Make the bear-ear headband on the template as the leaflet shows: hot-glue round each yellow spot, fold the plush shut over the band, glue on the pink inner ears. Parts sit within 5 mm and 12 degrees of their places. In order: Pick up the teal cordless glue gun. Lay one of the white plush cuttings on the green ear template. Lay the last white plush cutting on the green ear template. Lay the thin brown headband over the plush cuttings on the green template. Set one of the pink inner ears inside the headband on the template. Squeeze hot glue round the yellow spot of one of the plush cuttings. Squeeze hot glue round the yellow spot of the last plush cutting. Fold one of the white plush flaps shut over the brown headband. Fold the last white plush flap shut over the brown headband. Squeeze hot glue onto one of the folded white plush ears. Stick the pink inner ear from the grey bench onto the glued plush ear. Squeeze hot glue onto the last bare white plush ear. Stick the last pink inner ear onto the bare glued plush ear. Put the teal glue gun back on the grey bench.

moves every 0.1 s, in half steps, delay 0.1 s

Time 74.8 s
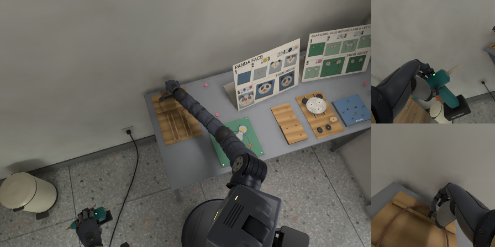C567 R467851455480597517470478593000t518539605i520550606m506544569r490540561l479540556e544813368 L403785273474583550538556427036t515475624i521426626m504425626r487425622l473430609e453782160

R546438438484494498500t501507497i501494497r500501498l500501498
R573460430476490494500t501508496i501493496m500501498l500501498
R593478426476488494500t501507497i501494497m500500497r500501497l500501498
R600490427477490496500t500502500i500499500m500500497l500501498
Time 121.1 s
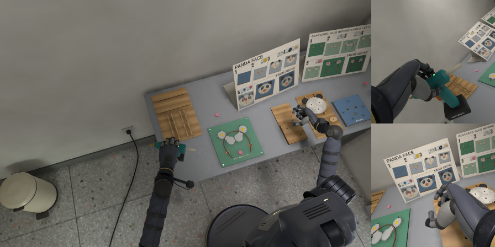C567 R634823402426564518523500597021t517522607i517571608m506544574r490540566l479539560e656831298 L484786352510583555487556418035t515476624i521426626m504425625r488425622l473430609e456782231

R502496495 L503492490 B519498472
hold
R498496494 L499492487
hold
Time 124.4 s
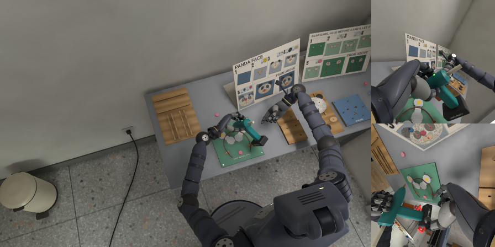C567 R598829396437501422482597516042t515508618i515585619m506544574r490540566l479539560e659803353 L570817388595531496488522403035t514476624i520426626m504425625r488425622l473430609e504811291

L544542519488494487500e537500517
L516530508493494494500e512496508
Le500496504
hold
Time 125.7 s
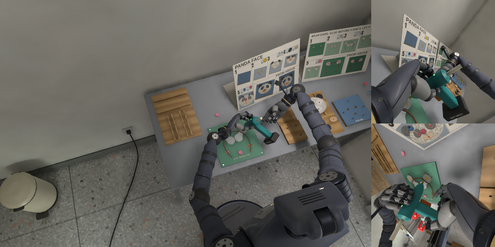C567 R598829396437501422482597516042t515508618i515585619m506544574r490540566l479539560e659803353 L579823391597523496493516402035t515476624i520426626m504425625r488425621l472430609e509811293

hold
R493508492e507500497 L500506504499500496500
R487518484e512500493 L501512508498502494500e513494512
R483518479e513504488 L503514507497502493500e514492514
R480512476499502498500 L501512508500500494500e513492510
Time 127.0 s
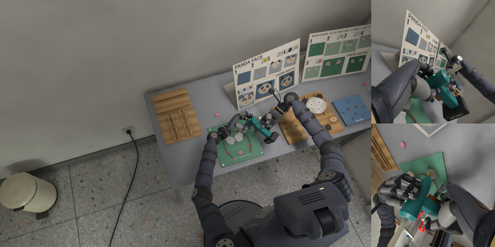C567 R589833386436501423483597516042t515508618i515585619m506544574r490540566l479539560e662806348 L579827393598519495492514401035t515476624i520426626m504425625r488425621l472430609e512810296

hold
R501500497t501506492i501492489 L500500500
R499502498t502512489i502489489 L500502500501500497500
R500504500t501511490i501490491 L502502499e499498503
R500504500t501509495i499504502m500500501 Le494494502
Rt499505502i500493499m500500499r500500499l500500499 L499502498
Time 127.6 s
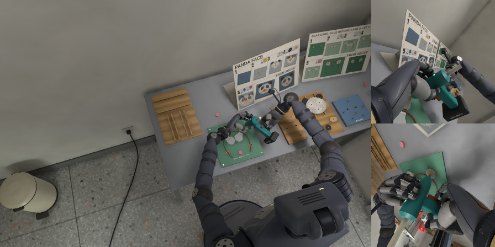C567 R589834386437501423483597516029t516517608i516578610m506544574r490540566l479539560e662807347 L579827393598518495493515401035t515476624i520426626m504425625r488425621l472430609e512809296

R499502498t501515500i503483494m500500497r500500497l500500497 L499502498
Rt502522497i505473487l501500497 Le494496502
Rt502522494i504479490m500500497r500500497 L502500499t506459482r500506499
Rt503523487i504481489m500500497r500500497l501501497 L500500500
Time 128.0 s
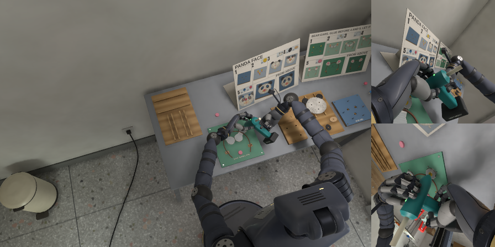C567 R589834386436501423483597516021t516522610i517570608m506544571r490540563l479539557e662807347 L579828393598518496493515401036t514476624i520426626m504425625r487424621l472429609e511808297

Rm500500497 L500502500e494492502
R502498499m500500497r500500497l500500498 Le494494502
Rt502520491i503482491m500500497r500500497l500500498
R500498500t501517493i502485493m500500497l500500498
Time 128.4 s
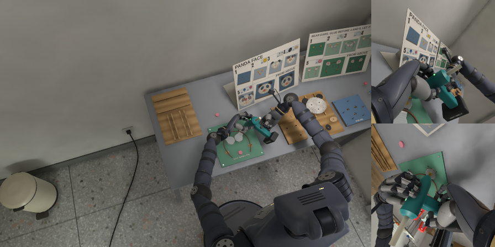C567 R589834385437502423483597516021t517522608i517570608m506544567r490540560l479540554e663807347 L579829393598518496493515401035t515476624i520426626m504425625r487425621l472429609e511808297

Rt501514494i502488494m500500497r500501498l500501498
Rt500510496i501491496m500500497r500501498
R500498504t500509496i501493497m500501498l500501499 L500498500
R499498507t500508497r499501499l500501499 L499498503
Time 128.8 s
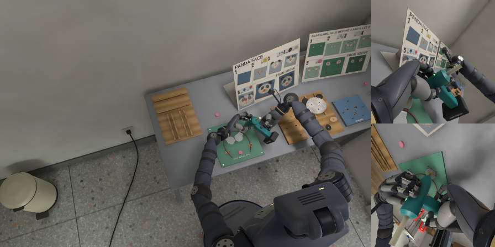C567 R589834386436502423483597516021t517521607i517571607m506544563r490541557l479541552e662807347 L579829394598518496493515401035t515476624i520426626m504425625r487425621l472429609e511808298

R496500506i501493497 L494498502e496490506
R493500503t501509497i502491497r500502499l500501499 L492498501e491488506
R489500500t502511497i502490497 L488500498e488492503
R490500497 L489498494e487496499
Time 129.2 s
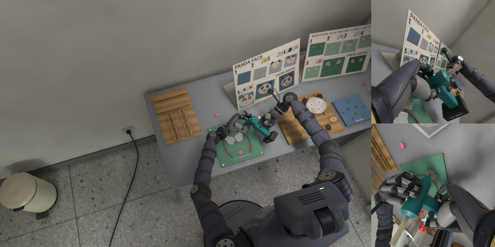C567 R588834386436501423483597516021t517521607i517571607m506545563r490542556l478542551e661807348 L578829394598518496493515401035t515476624i520426626m504425625r487425621l472429609e510806299

R491498495 L491498493
R493498494 L493498492
R494500491 L494498490
R494500491t501510497i501491497r499501500 L496498489
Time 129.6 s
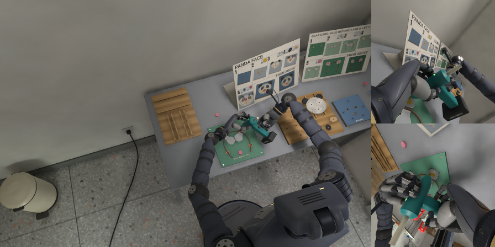C567 R586834385436502423483597516021t517521608i517571608m506545563r490543556l478542551e661807347 L576829393598518496493515401035t515476624i520426626m504425625r487425621l472429609e507806297

R496498491 L497498488
R498498490t501509497 L499498487
R503500490 L501500487
R504500490 L504498488e499512487
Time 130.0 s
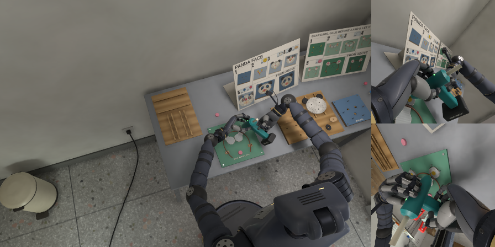C567 R586834383437502423483597516021t517521607i517571608m506545563r490543556l478542551e662808346 L576829391598518496493515401035t515476624i520426626m504425625r487425621l472429609e505807295

R505500491i501492497 L506498489
R508498493 L507498491
R509498494 L508498493
R509500496 L509498494
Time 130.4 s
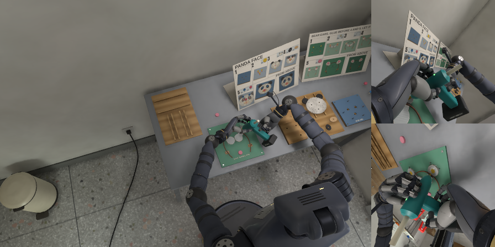C567 R587834381436502423483597516022t517521607i517571608m506545563r490543556l478542551e664808345 L577829389598518496493515401035t515476624i520426626m504425625r487425621l472429609e505809294

R510500498 L509500494
R511500500 L509500496
R512498502 L511498500
R510498504 L510498503
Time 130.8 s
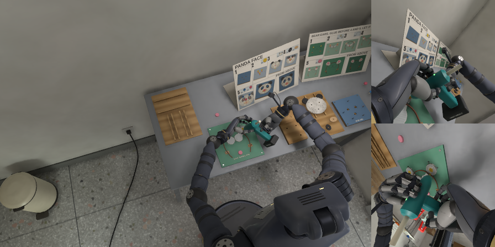C567 R589834381436502423483597516022t517521607i517571608m506545563r490543556l478542551e665807344 L579829389598518496493515401035t515476624i520426626m504425625r487425621l472429609e506810294

R509498505 L508498503
R507498508 L506498504
R506498509 L507498506e503490512
R506500509 L505498507e501486513
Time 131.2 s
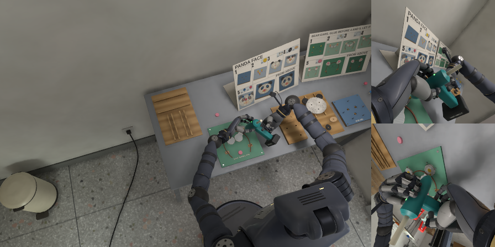C567 R591834382436502423483597516022t517521607i517571608m506545563r490543556l478542551e666807345 L581829390598518496493515401035t515476624i520426626m504425625r487425621l472429609e507809295

R504500509 L503498507e503488512
R500498511 L501498508e504490511
R498500512 L497498510
R497500510 L497498508
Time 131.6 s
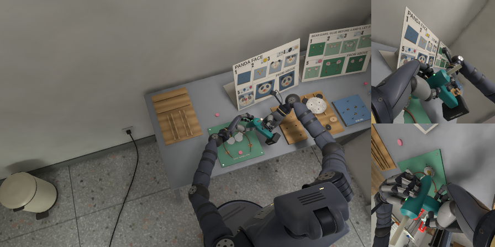C567 R591834384436501423483597516022t517521607i517571608m506545563r490543556l478542551e664807346 L581829392598518496493515401035t515476624i520426626m504425625r487425621l472429609e508807298

R499498507
R499498503 L498498501
hold
hold
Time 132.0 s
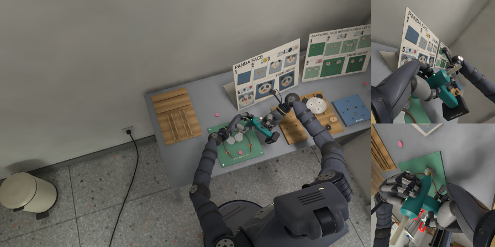C567 R591834385436502423483597516022t517521607i517571608m506545563r490543556l478542551e664807347 L581829393598518496493515401035t515476624i520426626m504425625r487425621l472429609e509806298

R497502503t501507498i501493497 L496498501
R494502507t500502499i500498499 L493498505
R490504508t500499500i500501500 L491498504
R487502505t500498500i500502500 L488494503
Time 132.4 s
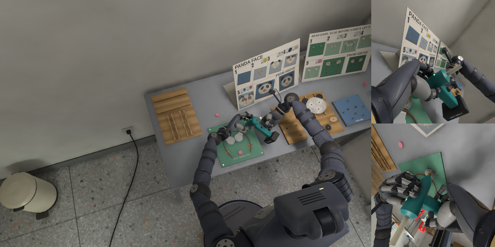C567 R590834386436501423483597516024t517520608i516573608m506545563r490543556l478542551e662807348 L580829394598518496493515401035t515476624i520426626m504425625r487425621l472429609e509806299

R477492496t499497500i500502500 L479486496
R465482488t498497499i500501499 L465478488
R440486479t497492505i499507505m500499505r500498503l500498504 L439482477t504459482i501524494r500505499l501501500
R417494471t497492505i499507505m500499506r500499503l500499503 L415494472
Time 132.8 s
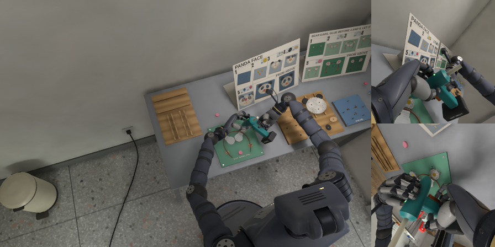C567 R582832384436502423483597516032t515515609i516578609m506545564r490543557l478541551e659808348 L572826392598518495493515401036t515476624i521426626m504425625r487425621l472429609e502806296

R405500467t500493505i499506505m500500506r500499505l501498506 L403502468
R407502468t501500500i499501501m500500506r500499503 L408502470e459512456
R427502473i500498499m500500505r501497504l500500503 L427500473i499523494l500503500e471512464
R449502482m500499504r500498504l500500502 L449498482
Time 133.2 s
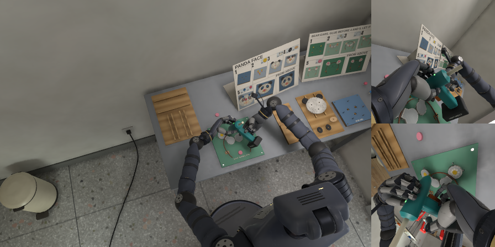C567 R563833378437501423483597516038t515510613i515583613m506544572r490541562l478540557e649812348 L553827386598518496493515401036t515476624i522426626m504425625r487425621l473429609e492808288

R475502491m500500502r500499503l500500502 L475498491
R492500497 L492498497
Rt500501500r500501501
Rr500501501l501500501 L500498500
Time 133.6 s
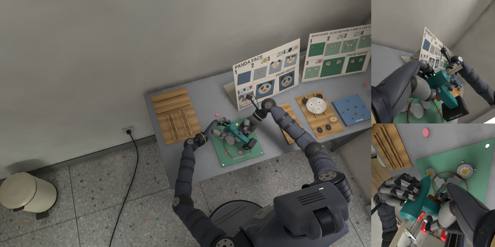C567 R560833377436501423483597516036t515512612i515582613m506544574r490540565l478540559e647813348 L550827384598518495492515401036t515476624i522426626m504425625r487425621l473429609e491808286

hold
hold
R499502498501500502500t502507494i502492495 L500500500
R499504498t502512494i502488495 L500502500497498499500
R501504497i501494498 L500502500
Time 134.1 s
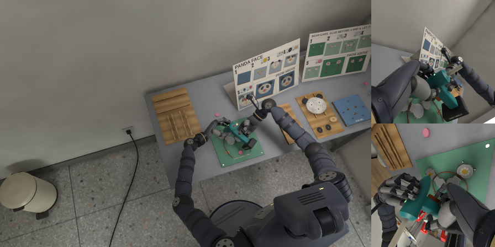C567 R560833377437501423482597516029t516517608i516577609m506544573r490540566l479540560e647813348 L550827385598518496493515401036t515476624i522426626m504425625r487425621l473429609e491808286

R501504497t500503502r500500499l500500499 L499502498
Rt500513500i501488497m500500497r500500497l500500497 L499502498
Rt501523496i503478492 L500502500
Rt502524494i504479491m500500497r500500497 L500502500
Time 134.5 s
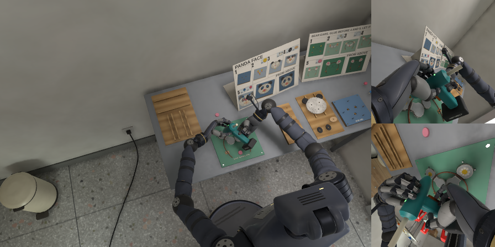C567 R560834377437501423482597516021t516522609i517570609m506544571r490540563l479540557e648813348 L550828385598518496493514401036t514476624i521426626m504425625r487424621l473429609e491808286

Rt503523488i504481488m500500497r500500497l501501498 L500502500
Rt503523487i504480488m500500497l501501498
Rm500500497r500500497l501501498 Lt506459481m500510497r500504500l499503500
Rt502521490i504482490m500500497r500500497l500500498 L501498497500500500500
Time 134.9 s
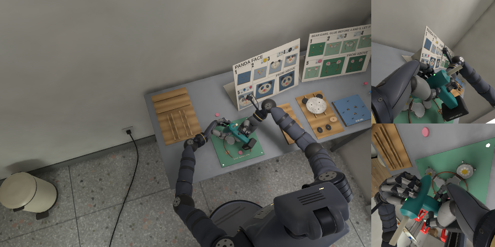C567 R560834377437501423482597516021t517521608i517570608m506544568r490540560l479541555e648813348 L550829385598518496493514401036t515476624i521426626m504425625r487425621l473429609e492808286

Rt501518493i503486493m500500497l500500498
Rt501514494i502489495m500500497r500501497l500500498 Lt505459482i499524493r500505499l499501500
Rt500510496i500492497m500500497l500501498 L499500498
R496498501t500509496i500494497 L495500498
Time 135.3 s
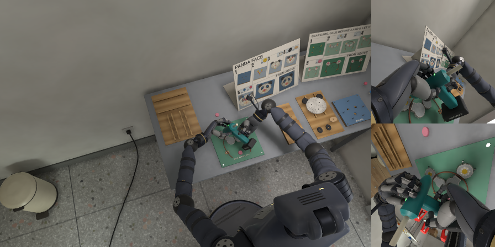C567 R560834377437501423482597516021t517522607i517571608m506545564r490541557l479541552e648813348 L550829385598519496493515401035t515475624i521425626m504425625r487425621l472429609e491808286

R492500501t500508497m500501498r499501499l500501499 L491498499
R489500500i501494497 L487498499
R489500500r500502499 L487498499
R489498500500498500500t501512496i502490497 L488498498
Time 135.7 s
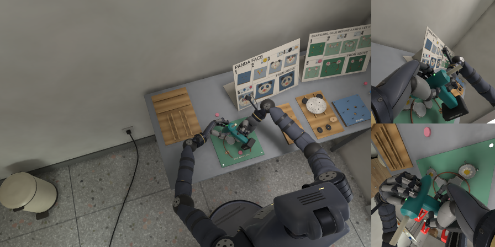C567 R558834377436501423482597516022t516522607i517571607m506546562r490542556l478542551e646813348 L548829385598518496494515401035t515475624i521425626m504425625r487424621l472429609e491808286

R491498499 L490498496
R492500497i502489497 L491498495
R493500494 L493498492
R495498493 L494498490
